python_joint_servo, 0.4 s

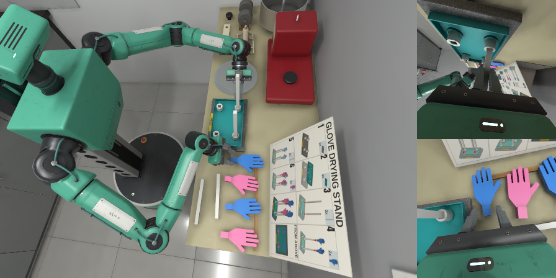R joints 52 30 -63 111 -152 92 66, 627 -108 851, 59 -2 -81, -4 -100 0, 44. L joints 57 41 -52 84 -70 75 117, 652 159 913, -4 -80 -60, 100 -6 0, 12. Torso joints 577. Base. Camera 662 -399 1739, -15 39 -91, 99 7 -13
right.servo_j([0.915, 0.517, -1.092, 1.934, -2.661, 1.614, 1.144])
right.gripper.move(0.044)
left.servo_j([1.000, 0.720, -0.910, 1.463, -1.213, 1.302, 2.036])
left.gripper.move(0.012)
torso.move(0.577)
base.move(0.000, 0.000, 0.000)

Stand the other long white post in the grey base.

right.servo_j([0.916, 0.517, -1.091, 1.933, -2.659, 1.613, 1.142])
left.servo_j([0.984, 0.714, -0.924, 1.453, -1.228, 1.293, 2.023])
left.gripper.move(0.000)
